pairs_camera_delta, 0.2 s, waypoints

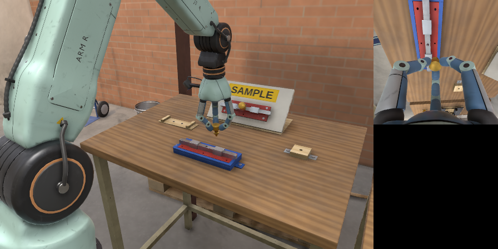R 86 2 827, 8 88 46, 89 -27 36, 20, tips 0 -19 145, 15 8 145, -15 8 145. Base. Camera 456, -5 -91 -42

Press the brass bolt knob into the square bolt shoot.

position x=-26 y=+12 z=+6 rotation rx=-2.5 ry=-0.7 rz=+1.8 grip=-15 thumb thumb_x=+0 thumb_y=+18 thumb_z=-9 index index_x=-21 index_y=-13 index_z=-14 middle middle_x=+21 middle_y=-13 middle_z=-14 | base forward=+0 left=+0 turn_left=+0.0
